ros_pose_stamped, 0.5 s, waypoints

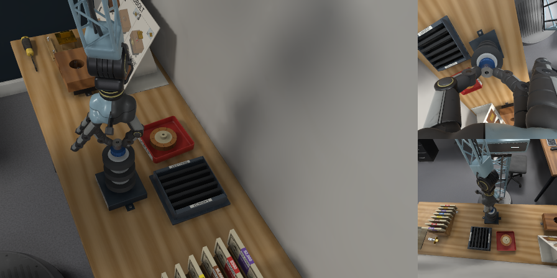R 526 -8 1020, 1 1 -100, -89 46 -1, 21, tips 0 -24 175, 30 106 172, 0 19 177, -30 106 172. Camera 297 -812 1944, 37 57 -74, 89 -45 9
pose: {position: {x: 0.5258, y: -0.0083, z: 1.0196}, orientation: {x: -0.519, y: 0.855, z: 0.001, w: 0.009}}
gripper: {position: 0.0205}
thumb: {thumb_x: 0.0000, thumb_y: -0.0244, thumb_z: 0.1754}
index: {index_x: 0.0303, index_y: 0.1055, index_z: 0.1719}
middle: {middle_x: 0.0000, middle_y: 0.0194, middle_z: 0.1771}
ring: {ring_x: -0.0303, ring_y: 0.1055, ring_z: 0.1719}

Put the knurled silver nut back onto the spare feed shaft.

pose: {position: {x: 0.5266, y: -0.0080, z: 1.0184}, orientation: {x: -0.019, y: 1.000, z: 0.002, w: 0.008}}
gripper: {position: 0.0057}
thumb: {thumb_x: 0.0000, thumb_y: -0.0069, thumb_z: 0.1682}
index: {index_x: 0.0303, index_y: 0.1081, index_z: 0.1701}
middle: {middle_x: 0.0000, middle_y: -0.0079, middle_z: 0.1649}
ring: {ring_x: -0.0303, ring_y: 0.1081, ring_z: 0.1701}
